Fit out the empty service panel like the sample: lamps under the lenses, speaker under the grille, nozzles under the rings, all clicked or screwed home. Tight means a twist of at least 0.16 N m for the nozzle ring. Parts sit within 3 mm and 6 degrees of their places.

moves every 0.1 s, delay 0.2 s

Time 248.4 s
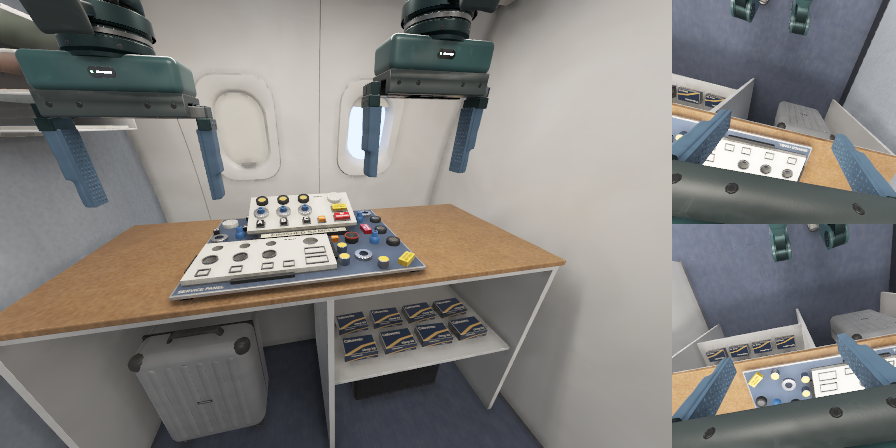C524 R525515322500600499402500478110e582483279 L451520312499600500402499478110e411482249 E487524

hold
R500498500 L500498500
R500492500e500492500 L500492500e500492500
R500485500e500484500 L500485500e500484500
R500478500e500479500 L500478500e500479500
R500474500e498478500 L500474500e501478501
R500474500e498478500 L500474500e501478500
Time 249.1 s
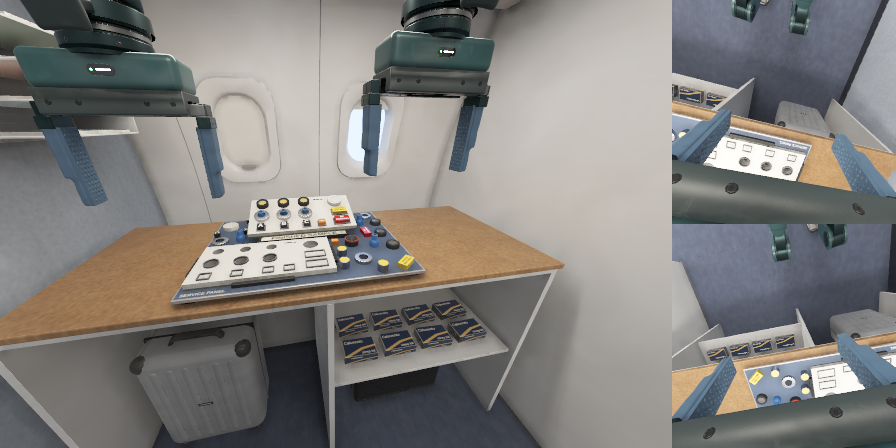C524 R525515322500600499402500478110e581483279 L451519312499600501402500478110e411482249 E487524

R500477500e500478500 L500477500e500478500
R500479500e500478500 L500479500e500478500
R500479500e501478500 L500480500e500478500
R500479500e500479500 L500480500e500479500
R500479500e500479500 L500478500e500479500
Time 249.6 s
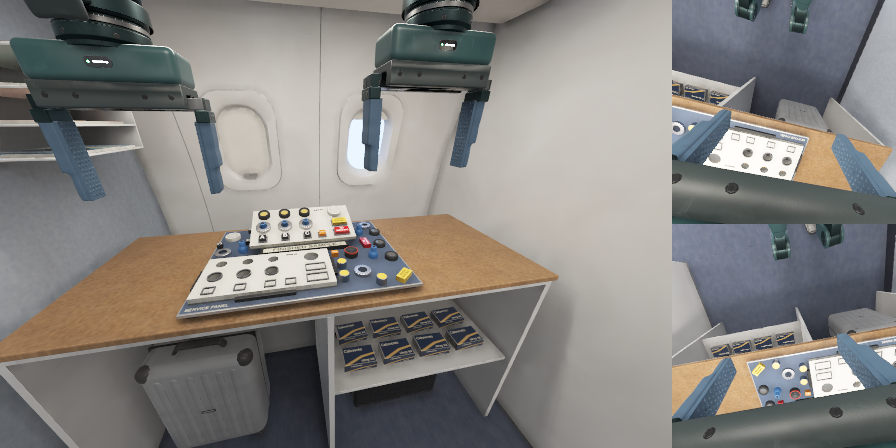C524 R525513322500600499402500478110e581483279 L451519312499600500402499478110e411482249 E487524

R500479500e500479500 L500478500e500479500
R500481500e501479500 L500481500e499479500
R500486500e503480500 L500487500e498480500
L500494500
L500499500
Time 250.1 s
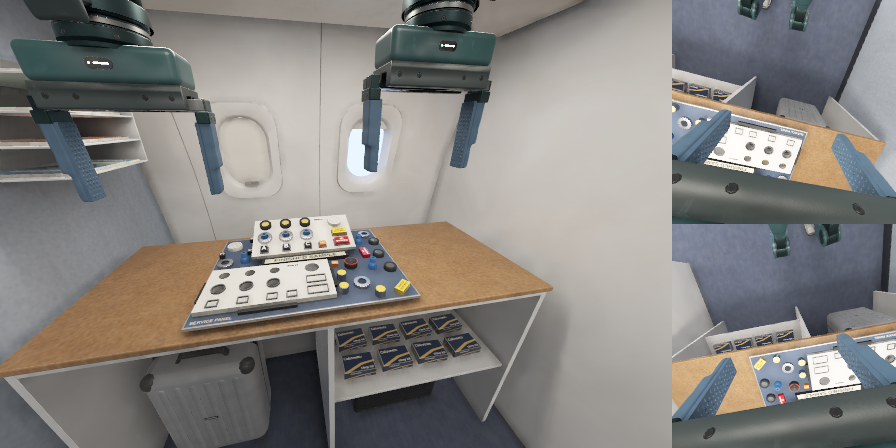C524 R525515322500600499402500478110e581483279 L451520312499600501402500478110e411482249 E487524

hold
hold
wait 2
B501502496
B504506489
B507511480
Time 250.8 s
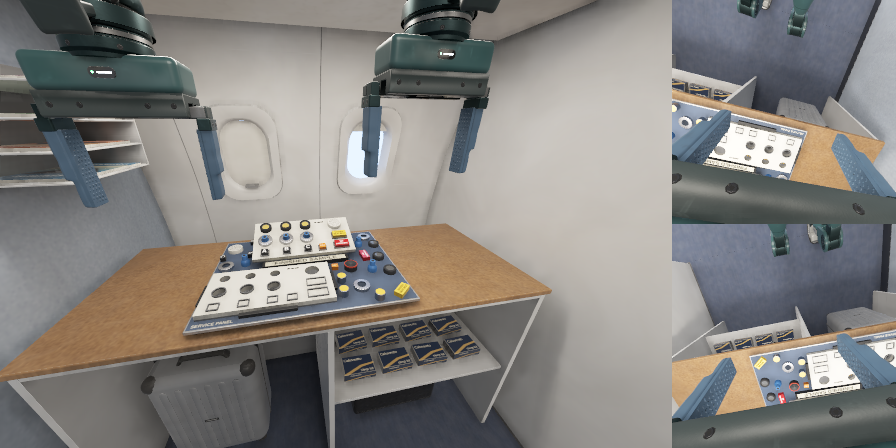C524 R525515322500600499402500478110e581483279 L451520312499600500402500478110e411482250 E487524

B511515472
B514519464
B516523456
B519526448
B521529443
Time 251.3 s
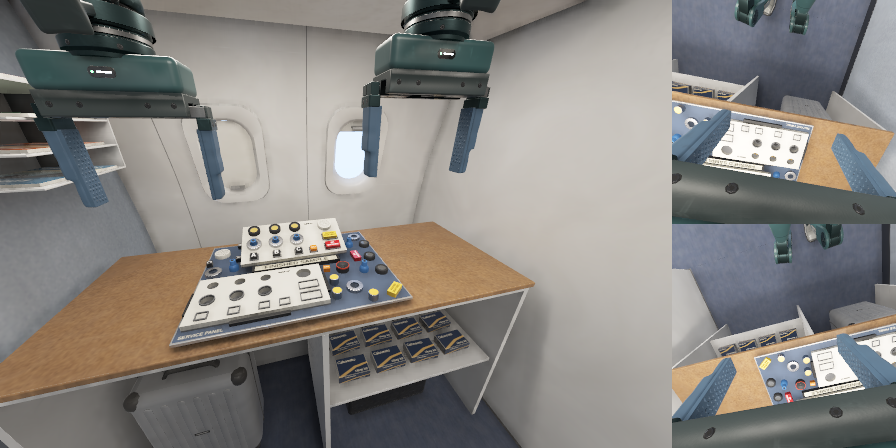C524 R525515322500600499402500478110e581483278 L451520312499600501402499478110e410482251 E487524

B523532438
B525534434
B527535430
B528536428
B528537427
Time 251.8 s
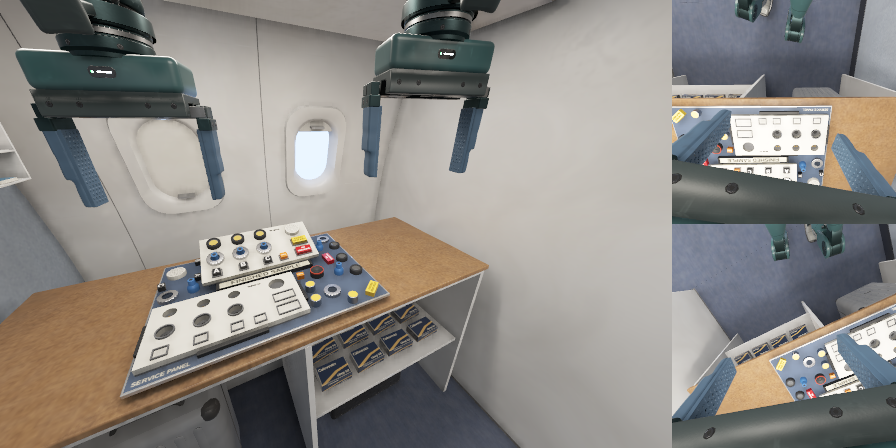C524 R525515322500600499402500478110e581483278 L451520312499600501402499478110e410482253 E487524

B528537427
B527537428
B526535430
B525533433
B524532437
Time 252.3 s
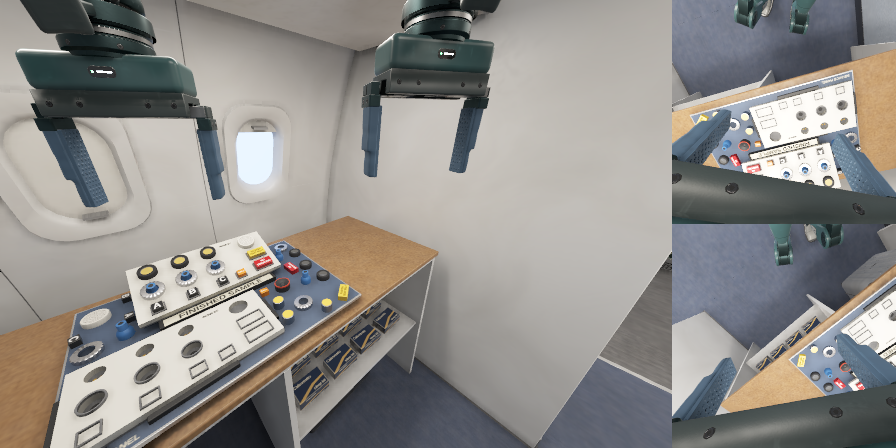C524 R525515322500600499402500478110e581483277 L451520312499600500402499478110e410482252 E487524

B522530443
B519526449
B516523455
B513519463
B511515471
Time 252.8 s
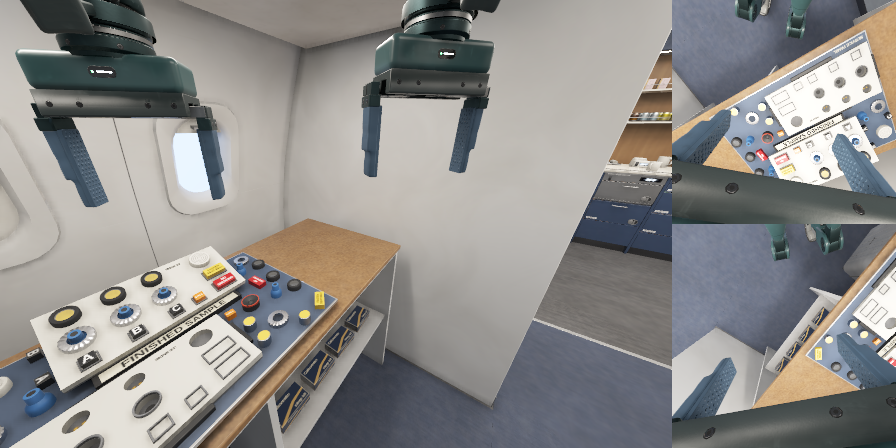C524 R525515322500600499402500478110e581483278 L451520312499600500402500478110e411482251 E487524

B508511479
B504506488
hold
hold
hold
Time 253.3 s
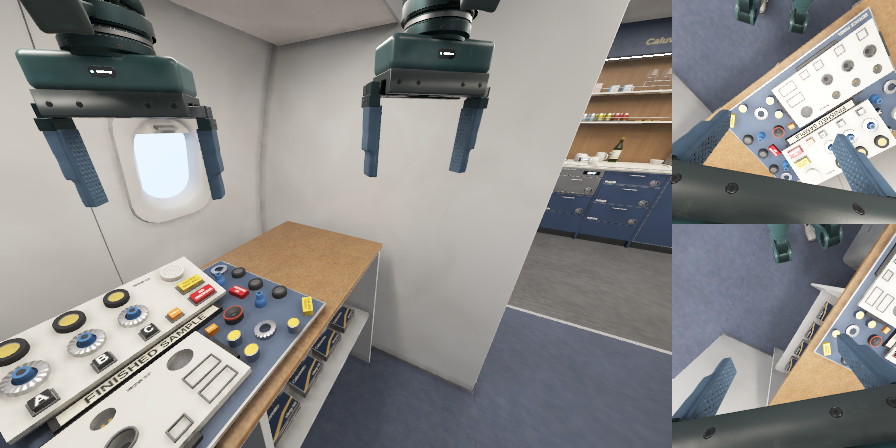C524 R525515322500600499402500478110e582483279 L451520312499600500402500478110e411482249 E487524

hold
hold
E513506
E540518
E575533
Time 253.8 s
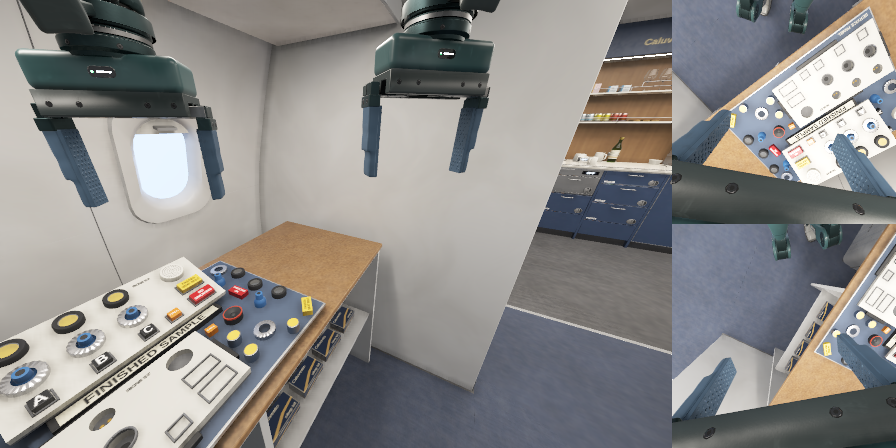C524 R525515322500600499402500479110e582483279 L451520312499600500402499478110e411482249 E487524

E607547
E627555
E631557
E617551
E589539
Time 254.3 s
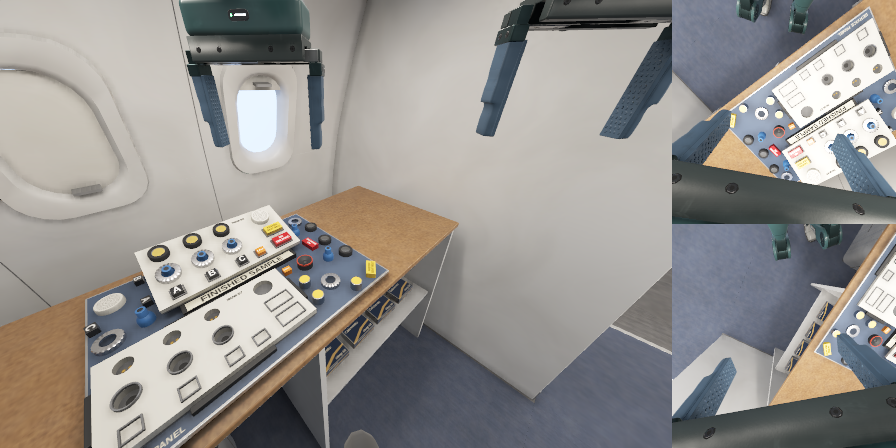C535 R564511301500600499403500524110e596479238 L493516325500600501403500523110e430478287 E514535

E553523
hold
hold
hold
hold
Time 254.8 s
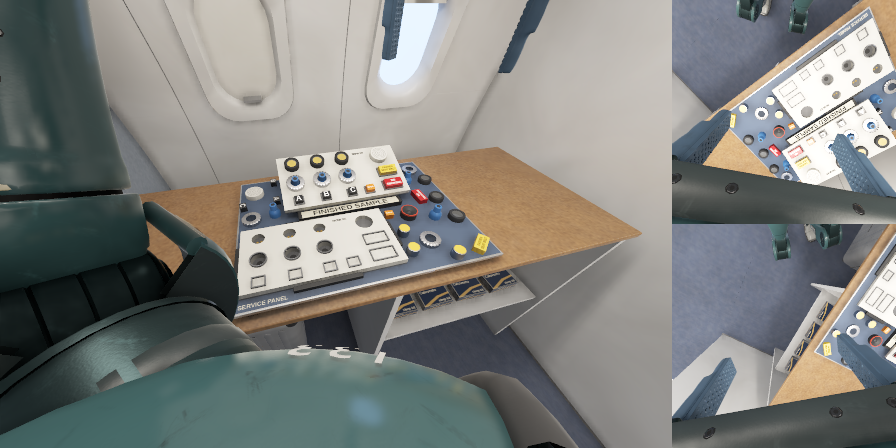C545 R586507274499600499419500558110e592475203 L529512322500600501418500558110e456474310 E535545

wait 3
R501502499
R504505498500500501500
R507509497499499503500e513509498
R510514495499499504500e519515498
R513519493499499504500e523519495
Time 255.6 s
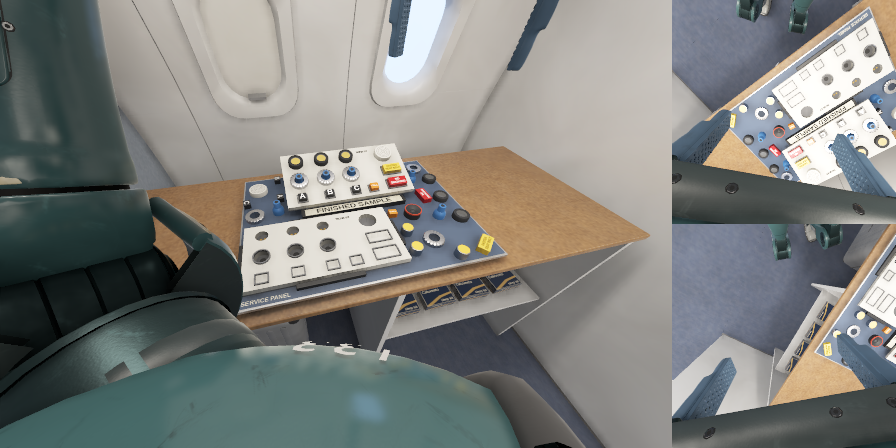C545 R588508273498600499419499558110e595477202 L530512322500600501419500558110e457474310 E536545

R515523491499499505500e526524493
R517527489500499506500e529529490
R520531486500500506500e530534487
R521533483501501506500e530539484
R521535481501502505500e528543480
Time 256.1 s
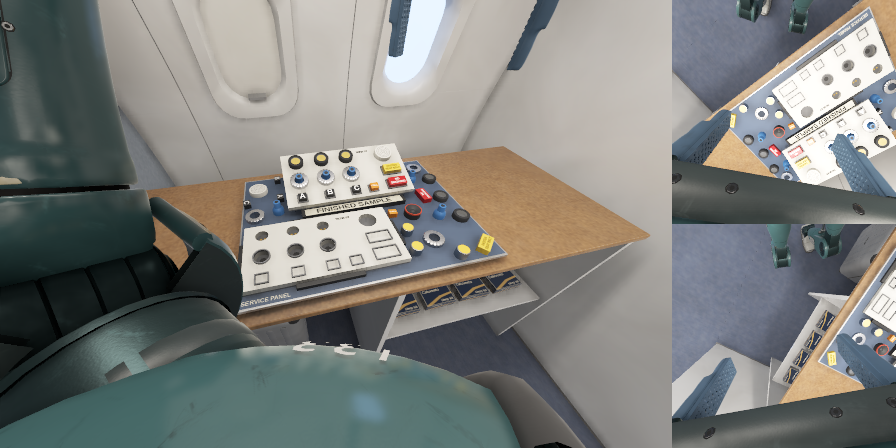C545 R595520268489599498418492557110e609491197 L530512322500600501419500558110e457474310 E536545

R522538478501504505500e524546476
R522539475502506504500e519548471
R521539471502507503500e513549467
R520539468502508502500e506546464
R519538465502510501500e499543461
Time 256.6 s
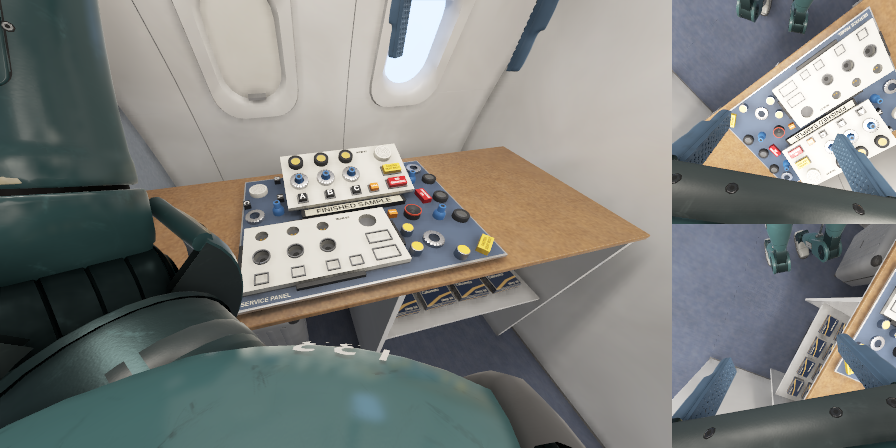C545 R606540256481598502423484562110e620515183 L530512322500600501419500558110e457475310 E536545

R518537463501512499500e493540458
R515534461500513498500e488535459
R513531460499513497500e483530460
R511526459498513495500e480525463
R508523460497513494500e477518465 Le500500500
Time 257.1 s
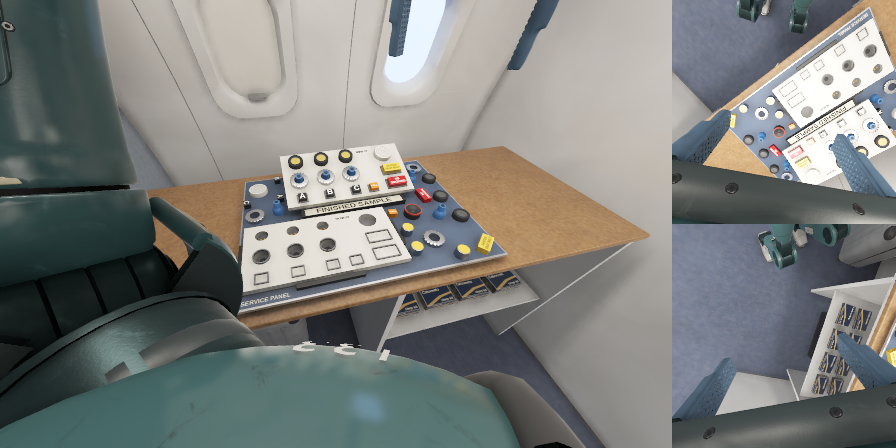C545 R615559237482598508437483576110e615535162 L530512322500600501419500558110e457474310 E536545

R506518462496513494500e476512468
R505515464495512495500e477507471
R503511468496510495500e478505476
R502509473496508495500e481502481
R501506479496506496500e485499486
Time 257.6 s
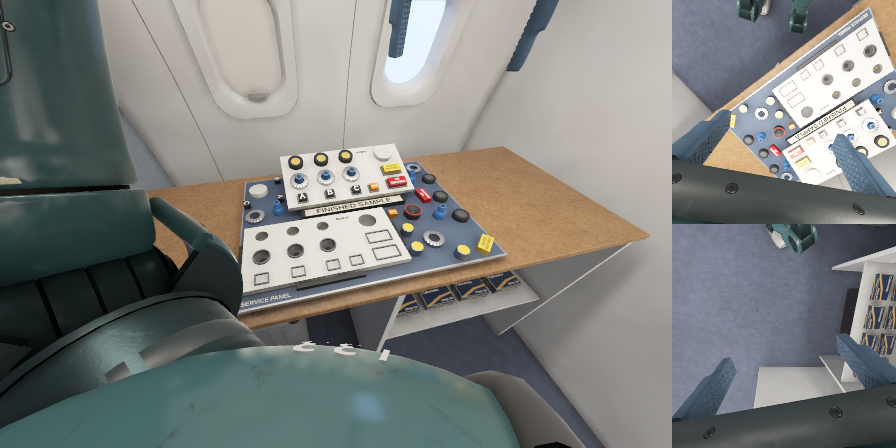C545 R619570217494600505455493589110e603542146 L530512322500600501419500558110e457475310 E536545

R501504485497504497500
R500502491498502498500
hold
hold
hold
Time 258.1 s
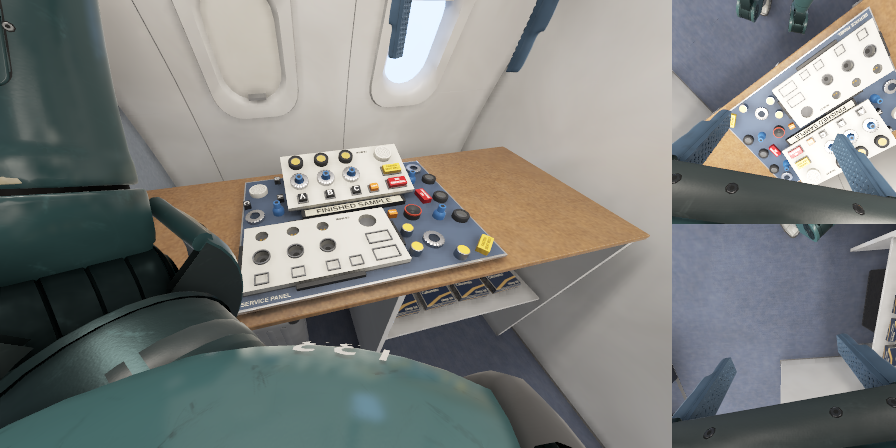C545 R619572208500600500462500593110e598542141 L530512322500600501419499558110e457474310 E536545

L501507503500499500460
L502515506500496500460
L502525510500485500460e499510512
L503532513500474500460e499514517
L504536515500464500460e501513517
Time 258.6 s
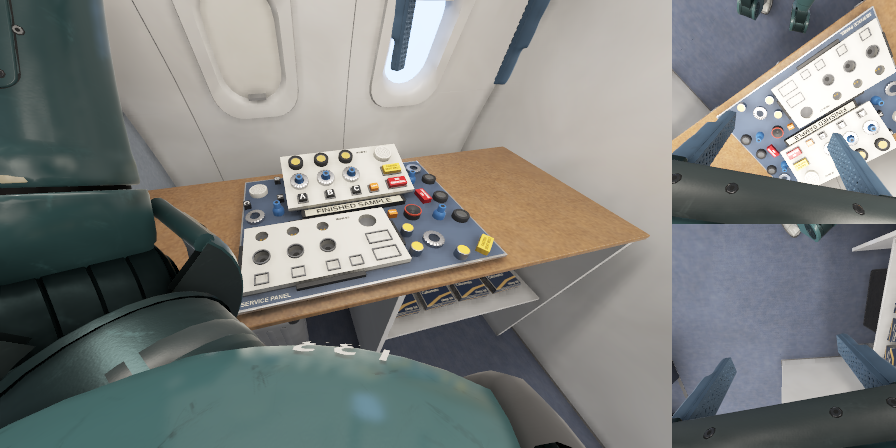C545 R619572208500600500462500593110e598542141 L531518324500600501414500550091e456476313 E536545

L504535515500458500462e501512516
L503533513500456500500e502512514
L503531512500456500500e502511512
L503529512500456500500e503509509
L503529511500456500500e503509509
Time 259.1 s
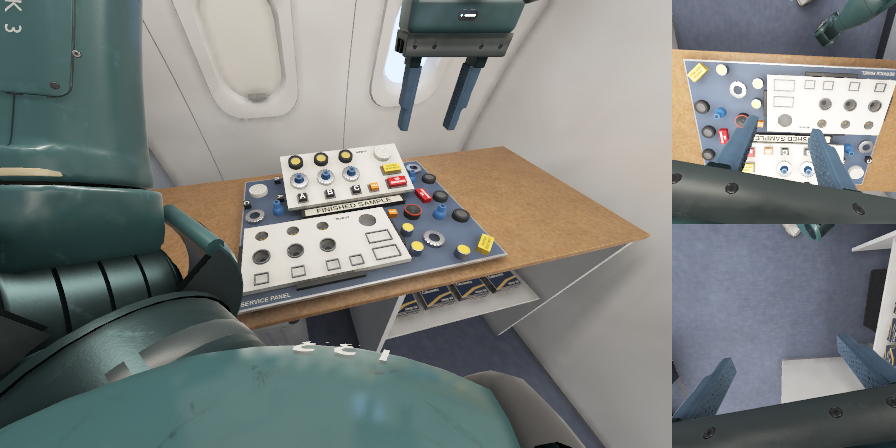C545 R619572208500600500462500593110e598542141 L532536331500600500402500479046e457483321 E536545

L503529511500455500500e503513512
L503529512500455500500e504513512
L503529513500456500500e504514512
L503529512500456500500e504515513
L503532513501456500500e505516513
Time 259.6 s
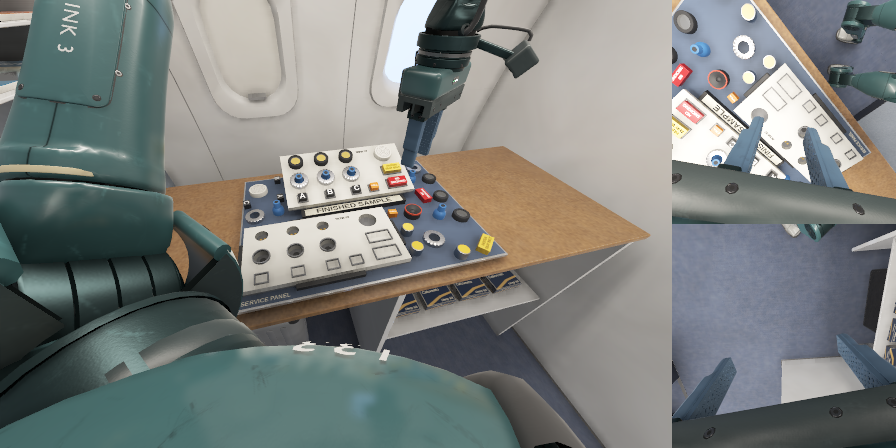C545 R619572208500600500462500593110e598542141 L534551338500600500447500415044e459489326 E536545

L504533513501458500500e505518513
L504532513500464500500e506517511
L503529512500471500500e505516510
L502522509500481500500e504513508
L501515506501489500500e502511507
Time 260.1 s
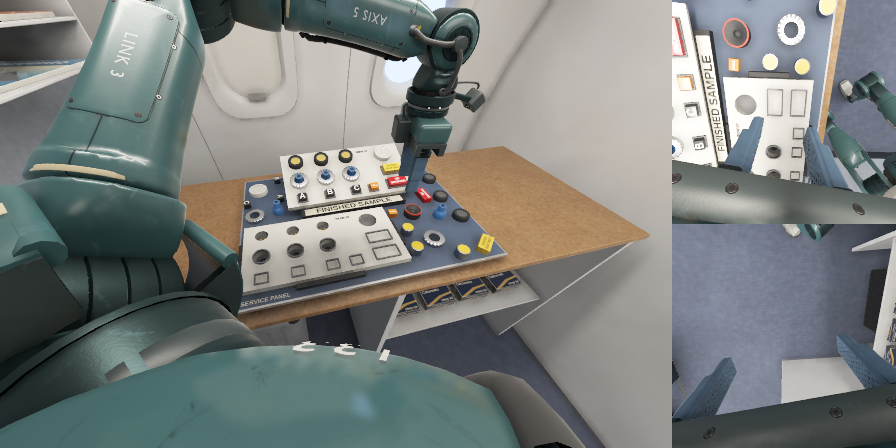C545 R619572208500600500462500593110e598542141 L536568344500600500513500401044e462498333 E536545

L501507504
L500503501500499500500
hold
hold
L502505501
L505512503
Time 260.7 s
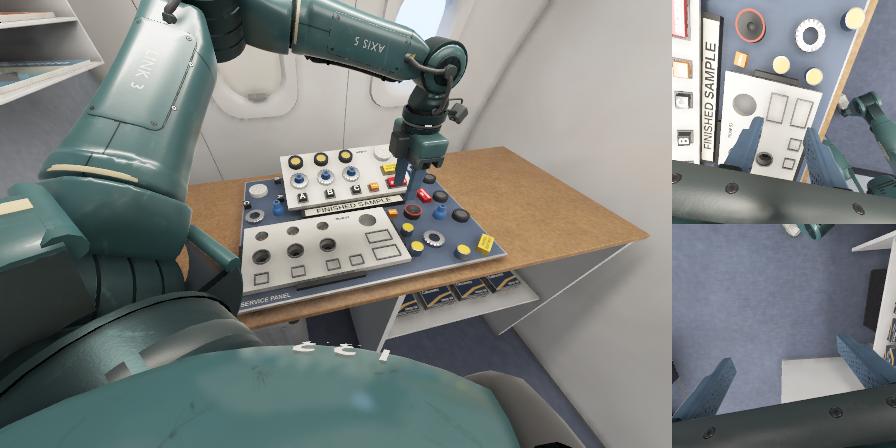C545 R619572208500600500462500593110e598542141 L536572346500600500523500403044e463501335 E536545

L510523506
L514532509
L516541511
L517544512
L516539510501500499500e518529507
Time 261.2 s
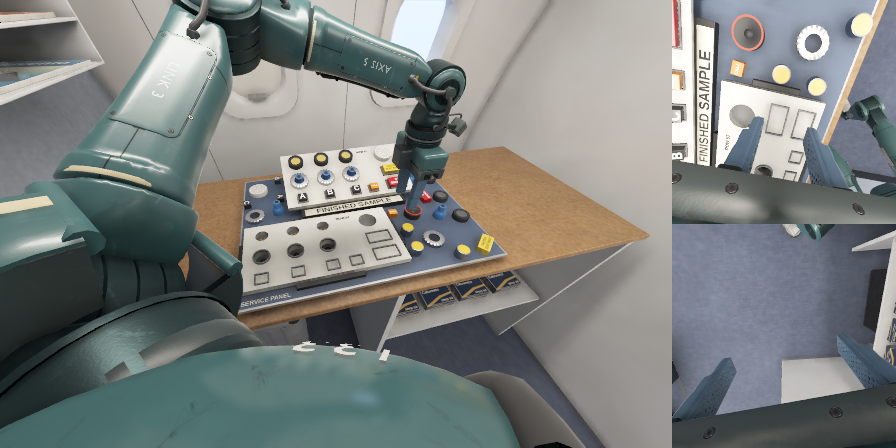C545 R619572208500600500462500593110e598542141 L541583349500600500523500403044e470508337 E536545

L513532508e514527506
L509522506e510518503
L506513503e507510501
L503506502e504504500
hold
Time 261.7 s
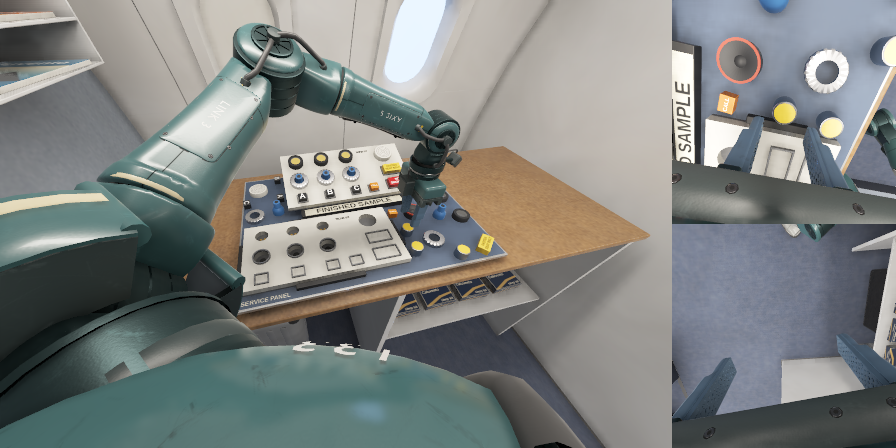C545 R619572208500600500462500593110e598542141 L548600353501600500523500403044e478519339 E536545

hold
hold
L500505499
L500511499
L500515499
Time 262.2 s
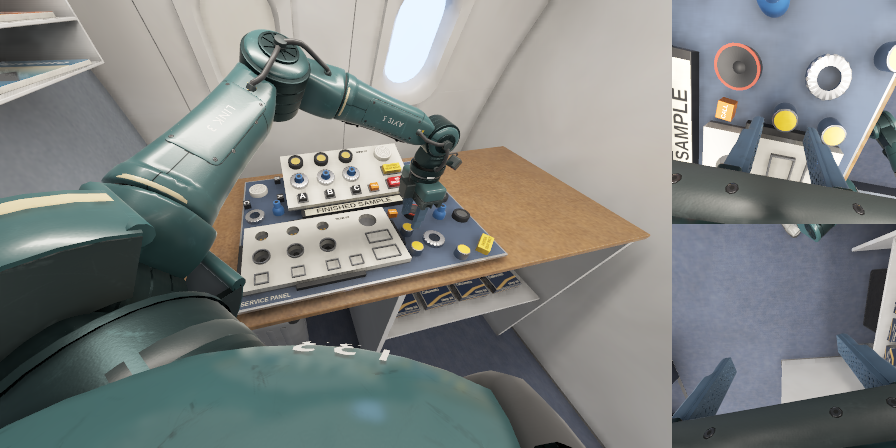C545 R619572208500600500462500593110e598542141 L548601353501600501523500403044e478520339 E536545

L501515500
L501513500500500501500
L500509500
hold
hold
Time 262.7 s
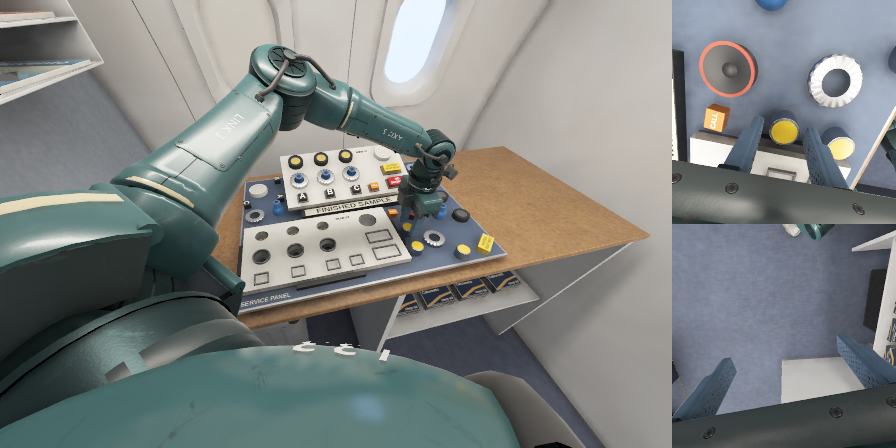C545 R619572208500600500462500593110e598542141 L549608353500600500523500403044e480524340 E536545

hold
L501500500500500500460
L500500500500500500460
L500500499500500500461
hold
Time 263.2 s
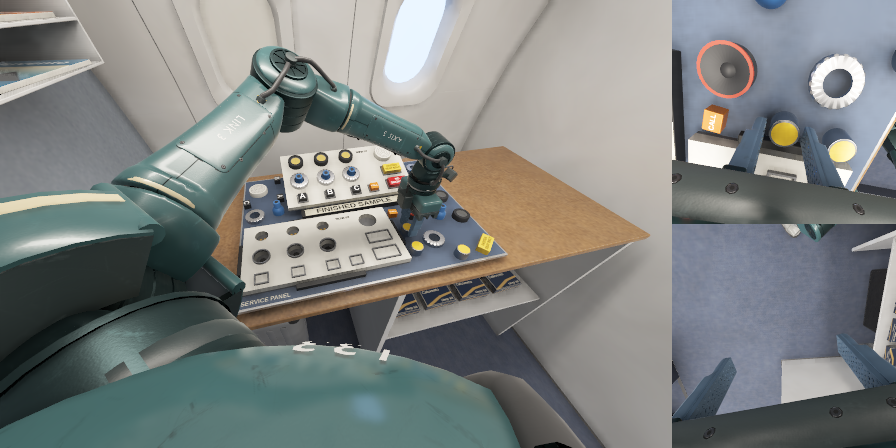C545 R619572208500600500462500593110e598542141 L549608353500600500523500403032e480524340 E536545

hold
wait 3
L500493500
L499486500
L495482501
L489483500499499500500
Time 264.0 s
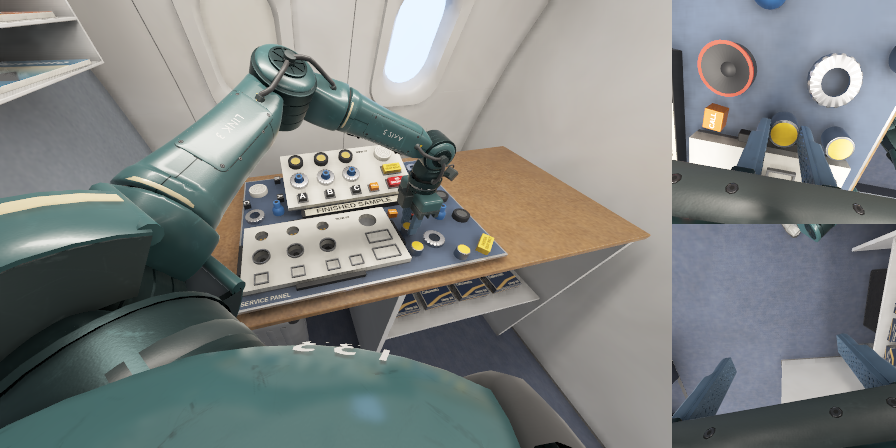C545 R619572208500600500462500593110e598542141 L549606353500600501523501403030e479522340 E536545

L476484501499493500500
L462486501500485500500
L450488501500475500500e448491505
L443490501499467500500e438501505
R500500500500501500500 L440493501499462500500e435507501
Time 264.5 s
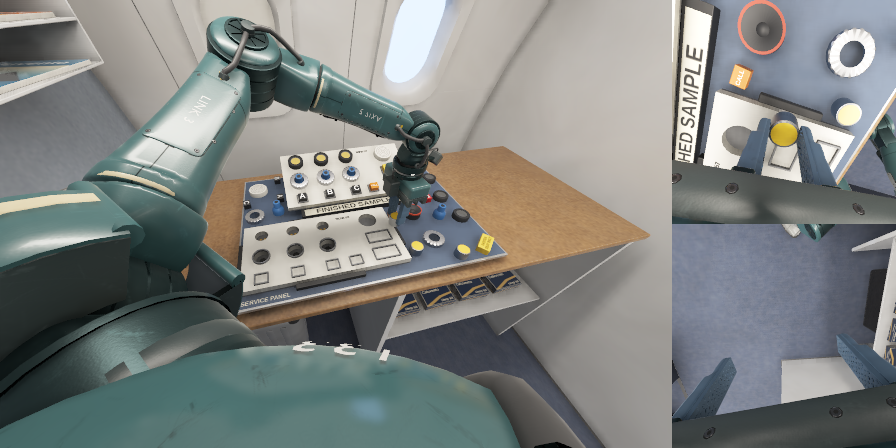C545 R619572208500600500462500593110e598542141 L533597354500600501543500410030e463516341 E536545

L439495502500460500500e435511496
L441500501499462501500e441514492
L445505501499467501500e445518489
L455510501500475501500e457518489
R500500500 L466513501500483501500e469514490
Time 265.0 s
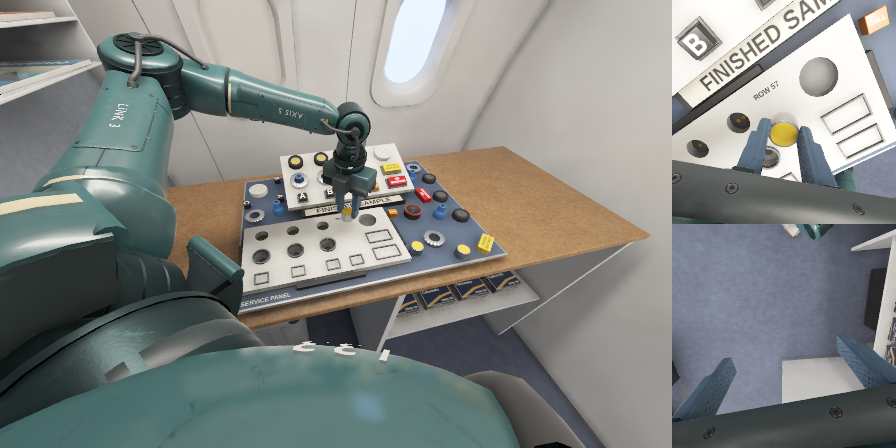C545 R619572208500600500463500593110e598542141 L502596355501600500590499456030e430522339 E536545

L480513501500491500500e484509494
L490511500
L497507500
L499503500
hold
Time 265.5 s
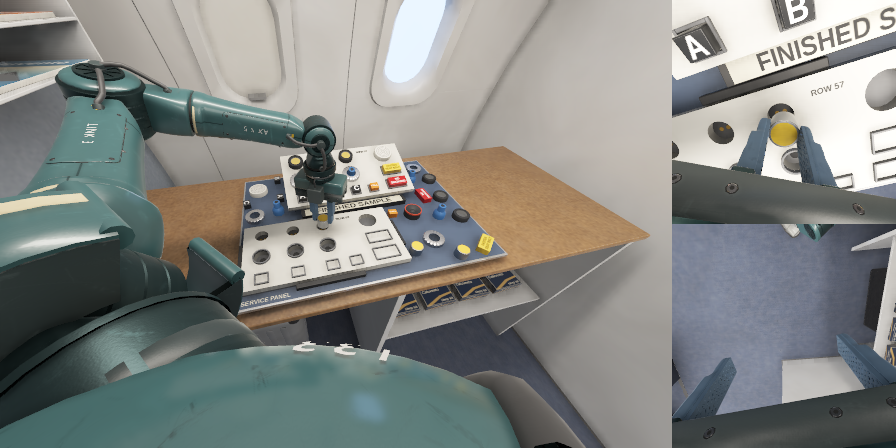C545 R619572208500600500463500593110e598542141 L492602355501600500596499471030e421527336 E536545

hold
L499501503500499500500
L498503505
L498504503
L499504501
L500504500
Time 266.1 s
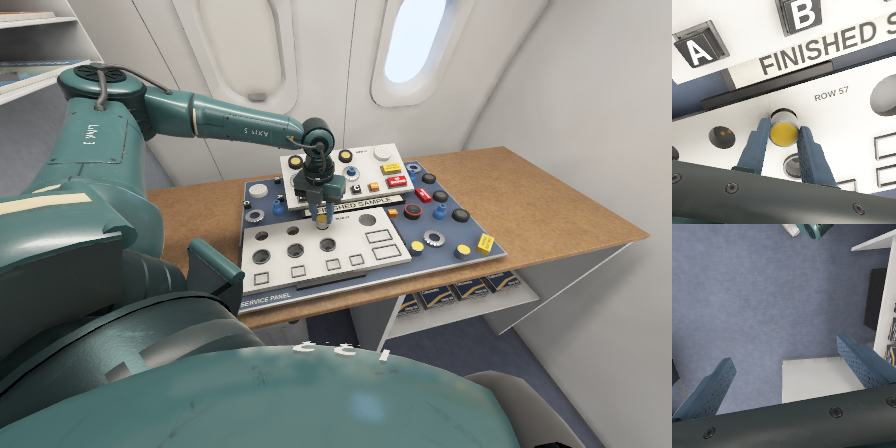C545 R619572208500600500463500593110e598542141 L491603357501600500596499471030e421528336 E536545

L501505500
hold
hold
L500501500
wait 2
L500504500
L500508500
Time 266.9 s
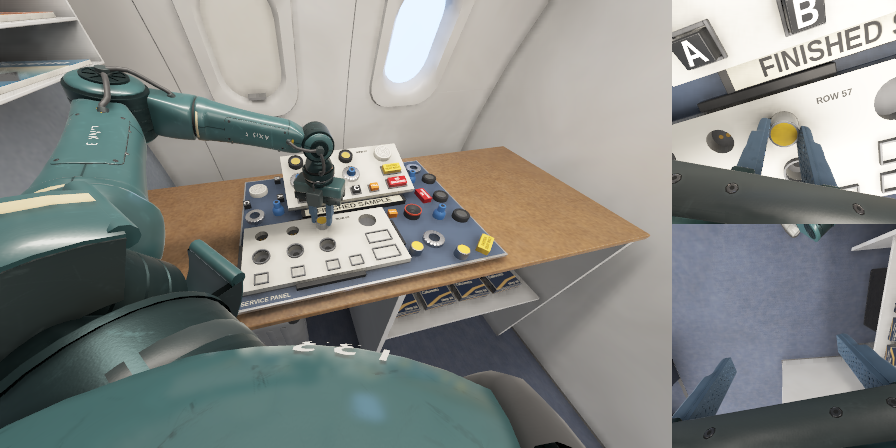C545 R619572208500600500463500593110e598542141 L491604357501600500596499471030e421528336 E536545

L500510500
L500511500
L500513500
L500515500
L499514500
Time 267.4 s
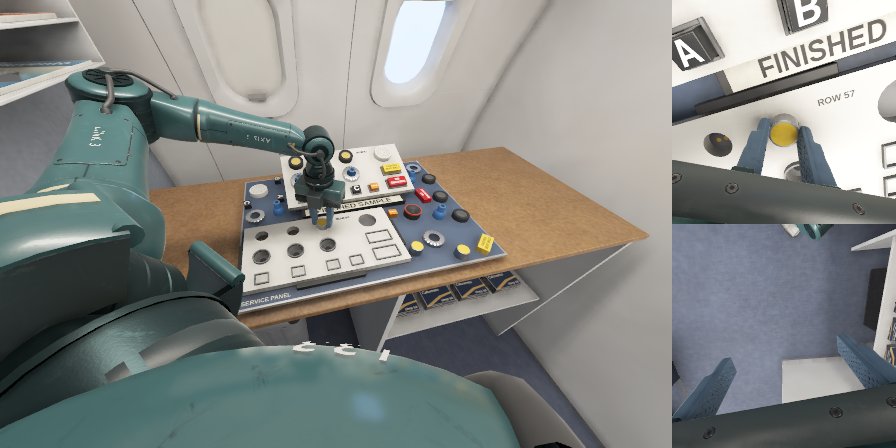C545 R619572208500600500463500593110e598542141 L492607357501600501596499471030e422529337 E536545

L499516500499500500500
hold
hold
hold
L499509500
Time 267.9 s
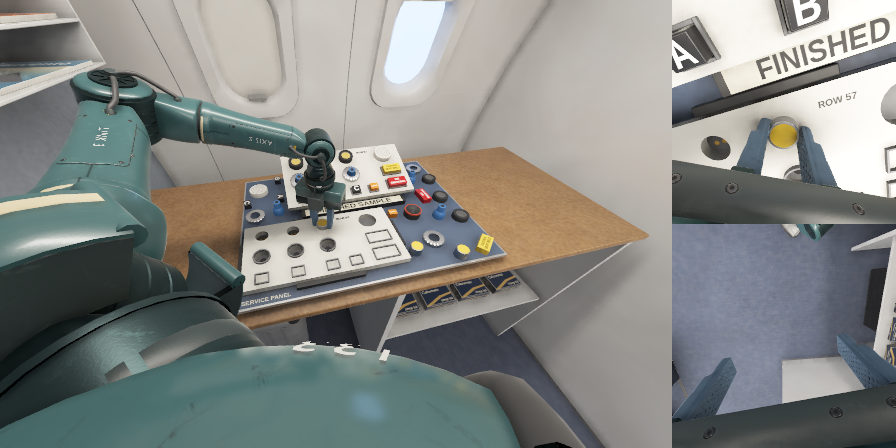C545 R619572208500600500463500593110e598542142 L492608358500600501596500471030e422529338 E536545

L499505500
L499503500
L500500500
hold
L500499500
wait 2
L500499500500500500510
hold
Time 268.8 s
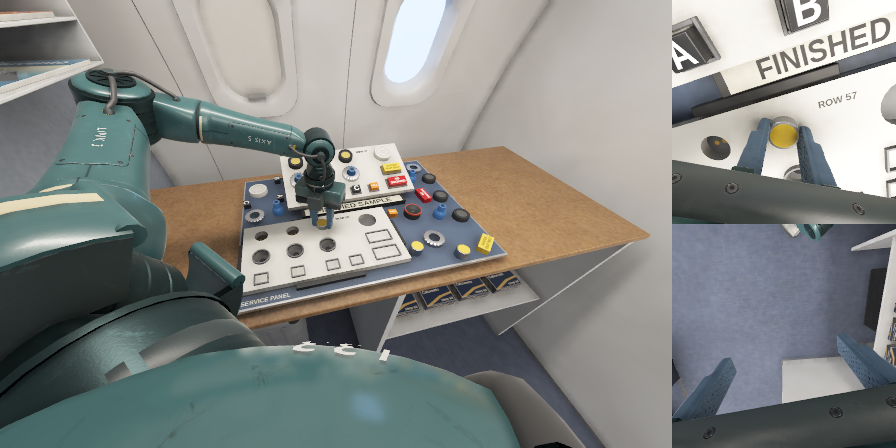C545 R619572208500600500463500593110e598542141 L491607357500600500596500471030e422529337 E536545

hold
hold
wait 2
L500494500500500500504
L501488499
L509485497500501500500
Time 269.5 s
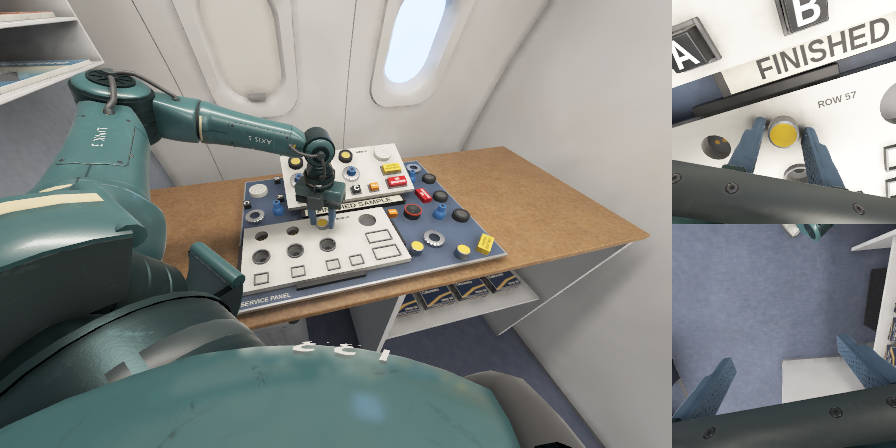C545 R619572208500600500463500593110e598542141 L491607357500600500596500471040e422529337 E536545

L519486494500503500500
L532487491500511500500
L543487487500519500500
L552489484500526500500
L556491483500532500500
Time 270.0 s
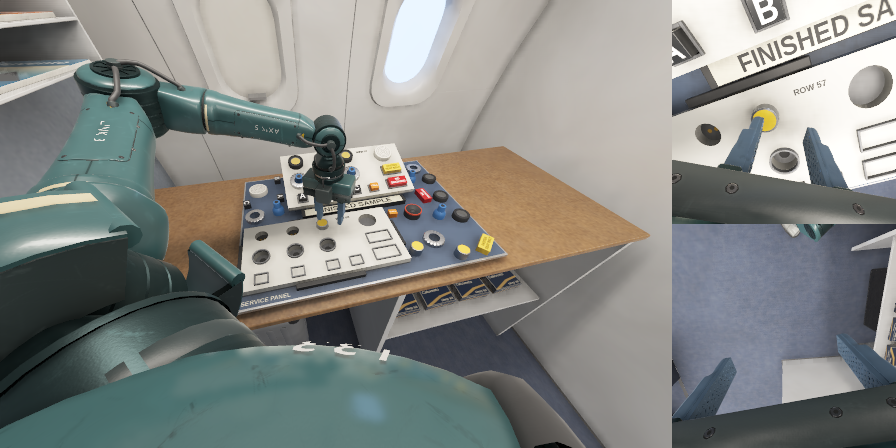C545 R619572208500600500463500593110e598542141 L501600354500600500592500461044e431525340 E536545

L557493483500535500500e555491507
L557495482500536500500
L556499483500534499500
L553504484500530499500
L545508487500523500500
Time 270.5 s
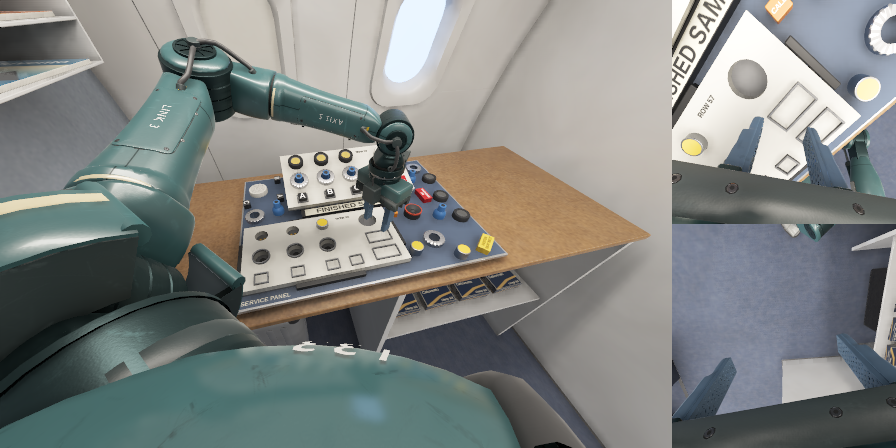C545 R619572208500600500463500593110e598542141 L531595344500600500554500416044e460522343 E536545

L535510489500516500500
L522510493500509499500
L512509497500504499500
L505506499
hold
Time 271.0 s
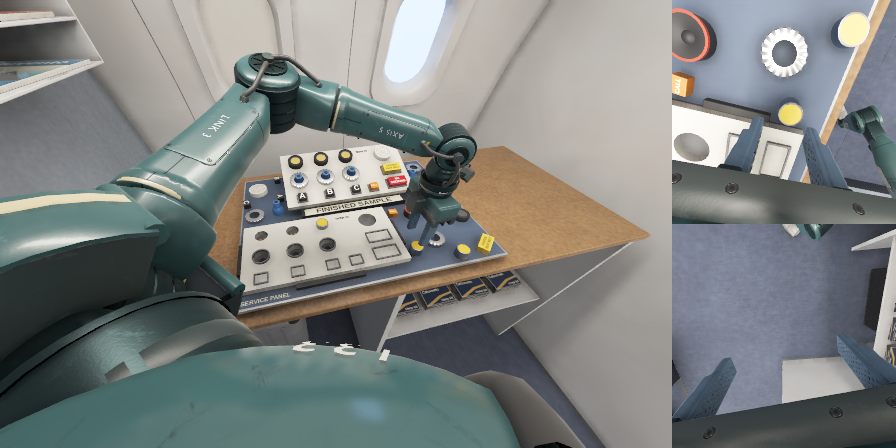C545 R619572208500600500463500593110e598542141 L550600338500600500524500403044e476526341 E536545

L500501500500500500500
hold
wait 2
L500505499
L500510498501501500500
L500514498
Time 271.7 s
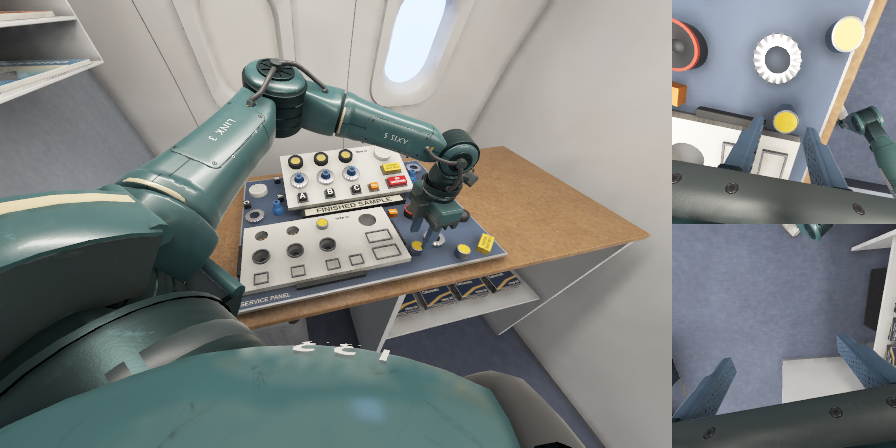C545 R619572208500600500463500593110e598542141 L551602337500600500524500403044e477527341 E536545

L500515499
L500512500500500499500
L500508500
L500504500
hold
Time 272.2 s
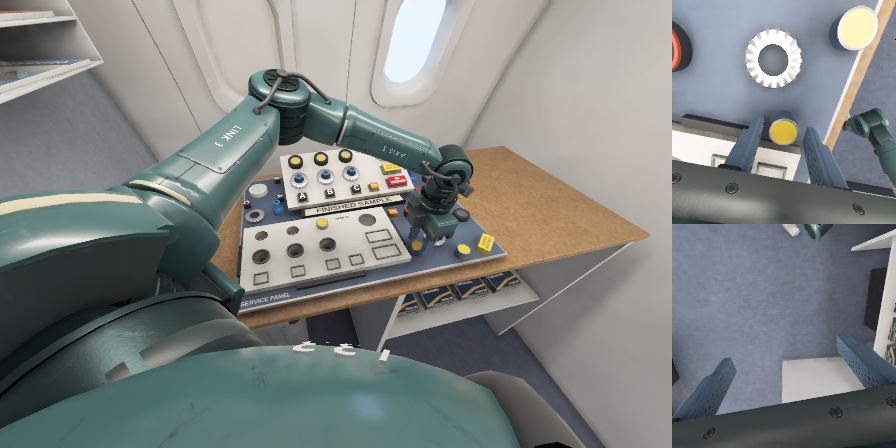C545 R619572208500600500463500593110e598542141 L551608337501600500523500403044e478530341 E536545

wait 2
L500499500500500500460
L500499500500500500460
L500500500500500500460
L500500500500500500465
hold
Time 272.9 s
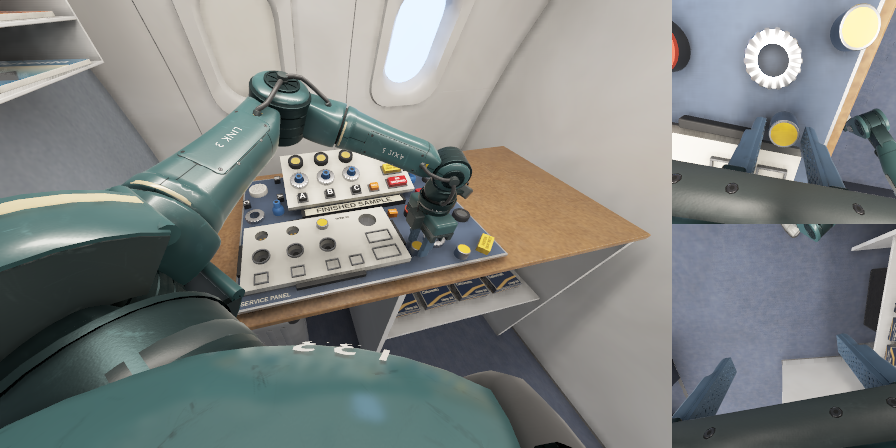C545 R619572208500600500463500593110e598542141 L551608337501600500523500403032e478530341 E536545

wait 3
L500493500
L499485501
L491478502500499500500
L481476503500497500500
L465477506500491500500e465482504
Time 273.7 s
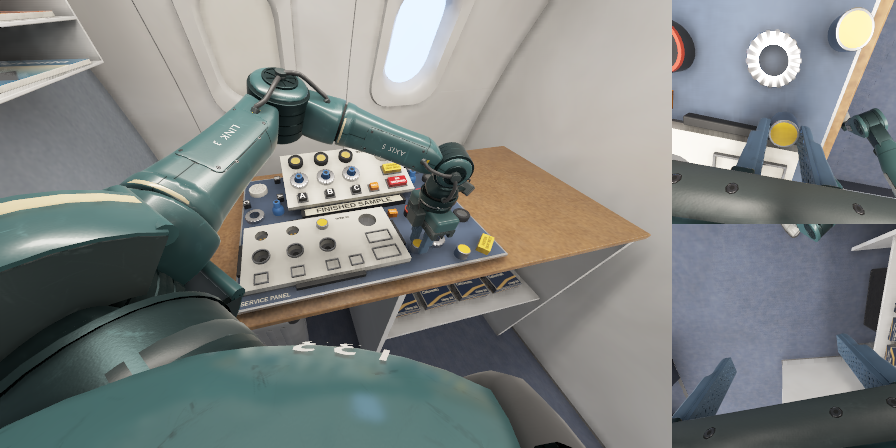C545 R619572208500600500463500593110e598542141 L550604337501600500523500403031e475528342 E536545

L451481508499484501500e451484504
L441487510499478501500e442489502
L438491511499475500500
L437495511500472500500
L436497510500470501500
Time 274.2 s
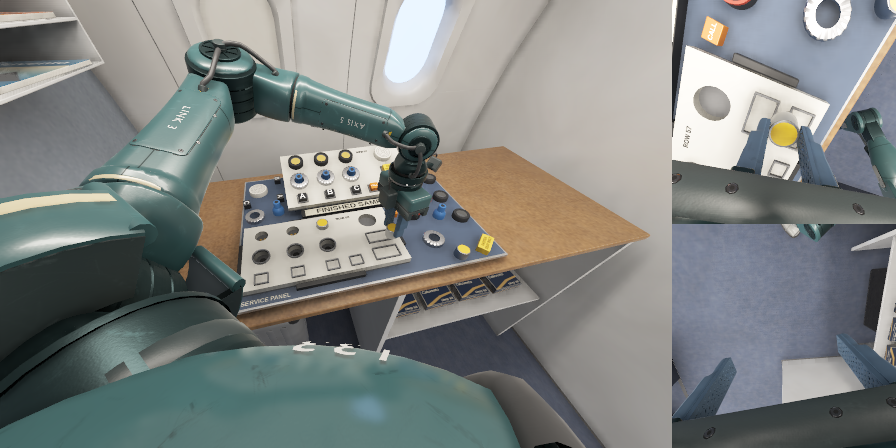C545 R619572208500600500463500593110e598542141 L527595341501600500547500412031e449521343 E536545

L436500510499470501500
L436503511499470501500
L437507511500473501500
L441510510500476501500
L451513509500482500500
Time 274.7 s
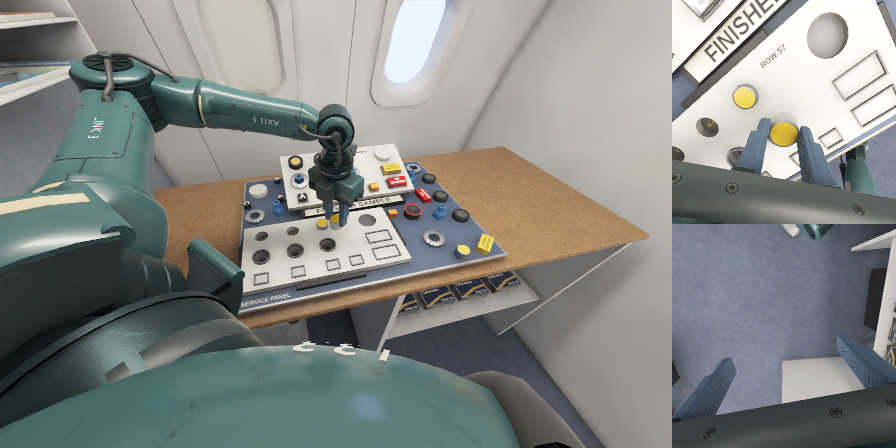C545 R619572208500600500463500593110e598542141 L494594348501600500585499448031e416528334 E536545

L461514507500487500500
L475513504500493501500
L487511502
L495507502
L498503501
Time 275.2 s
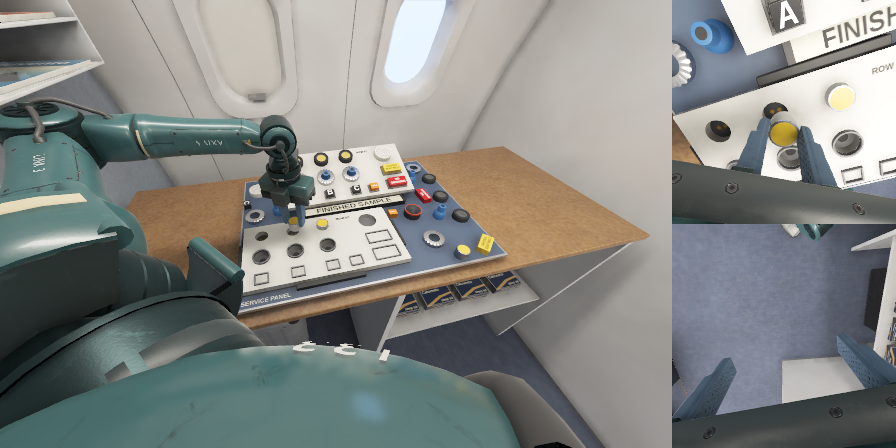C545 R619572208500600500463500593110e598542141 L473600352501600500596500471031e402536324 E536545

hold
hold
hold
L500502501
L499503502
L499504502
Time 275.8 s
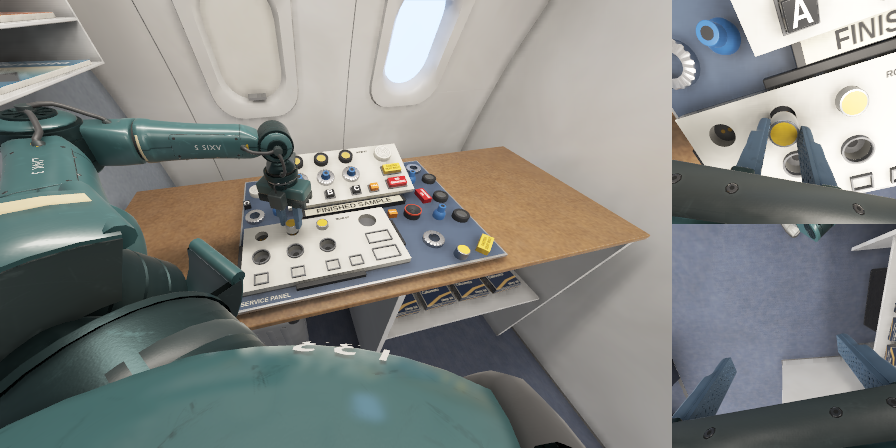C545 R619572208500600500463500593110e598542141 L472602352500600500596500471031e402536324 E536545

L500504501500499500500
L500505500
L500505500
hold
L500502500
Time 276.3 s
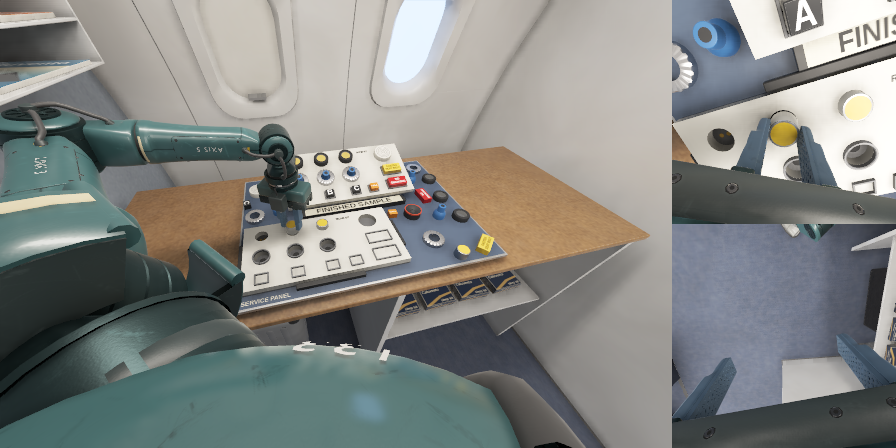C545 R619572208500600500463500593110e598542141 L472604353500600500596500471031e402536324 E536545

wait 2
L500505500
L500508500
L500511500
L500512500
L500514500
